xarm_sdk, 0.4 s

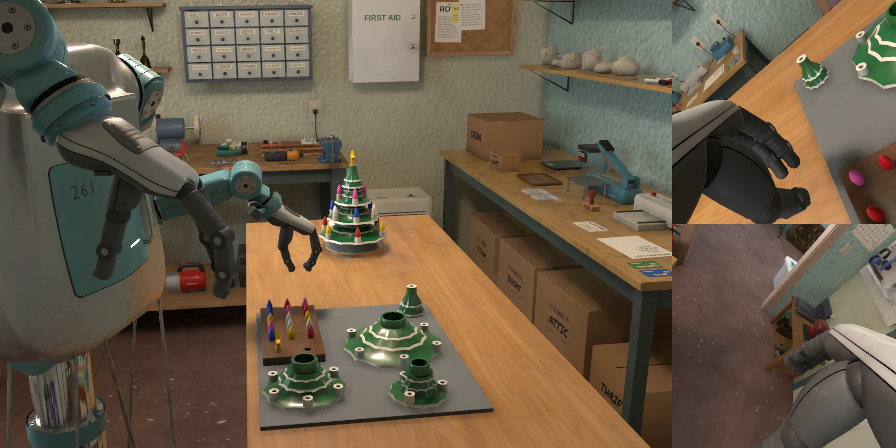R 430 -372 412, 0 0 -100, 100 0 0, 96, tips 15 -12 123, 21 106 124, 4 106 125. L 248 490 111, 0 0 -100, -83 -56 0, 20, tips 16 -29 124, 24 -64 125, 6 -64 125. Base. Camera 739 -886 619, -27 92 -28, 96 28 -2
right.set_servo_cartesian([429.8, -371.6, 412.4, -180.0, 0.0, 90.1])
right.set_gripper_position(850)
right.move_thumb(15.0, -12.0, 123.1)
right.move_index(21.2, 105.6, 124.3)
right.move_middle(4.0, 106.3, 125.3)
left.set_servo_cartesian([248.2, 490.1, 111.0, -179.9, -0.1, -55.9])
left.set_gripper_position(178)
left.move_thumb(15.5, -29.3, 124.1)
left.move_index(23.7, -64.4, 125.5)
left.move_middle(6.3, -64.4, 125.4)
base.move(0.0, 0.0, 0.0)

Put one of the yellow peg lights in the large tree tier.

right.set_servo_cartesian([428.8, -370.8, 413.0, -180.0, 0.0, 90.0])
left.set_servo_cartesian([247.4, 490.5, 110.7, -179.9, -0.2, -55.9])
left.set_gripper_position(175)
left.move_thumb(15.4, -29.2, 124.5)
left.move_index(23.7, -64.0, 124.7)
left.move_middle(6.3, -64.2, 126.0)
base.move(25.9, -64.5, -0.1)
